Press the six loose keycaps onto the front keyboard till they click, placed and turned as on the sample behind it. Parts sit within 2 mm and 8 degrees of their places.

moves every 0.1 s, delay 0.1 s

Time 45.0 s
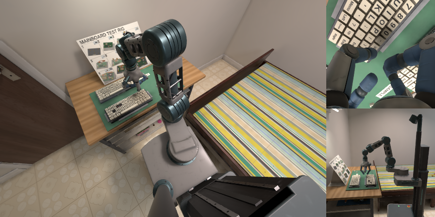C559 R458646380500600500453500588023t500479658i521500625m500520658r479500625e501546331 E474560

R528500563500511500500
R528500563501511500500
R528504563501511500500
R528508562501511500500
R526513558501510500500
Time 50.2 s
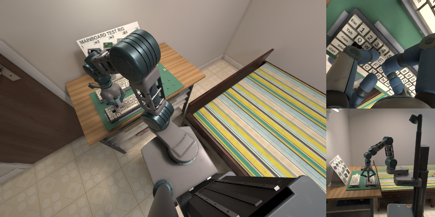C559 R429647347501600501580499560013t500484657i521500625m500516658r479500625e483546315 E474560

R498504497499501500500
hold
R500500501
hold
hold
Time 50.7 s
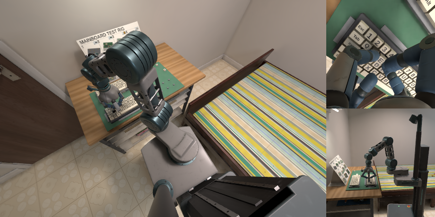C559 R428649344500600500582500558013t500484657i521500625m500516658r479500625e481546315 E474560

hold
Rt500496500m500504500
hold
hold
hold
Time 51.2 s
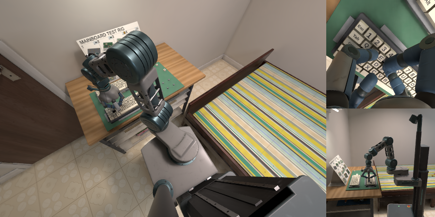C559 R428649344500600500582500558020t500480657i521500625m500519658r479500625e481546315 E474560

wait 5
R501499501501500499500
R503498502502500498500
R506497504503500495500
R508497505504500494500
R506499505504500494500
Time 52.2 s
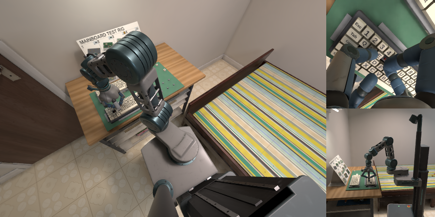C559 R429648345504600502581496558021t500480657i521500625m500520658r479500625e481546314 E474560

R505500503503500496500
R502502501502500498500
R501503500
R500504500
R500505501
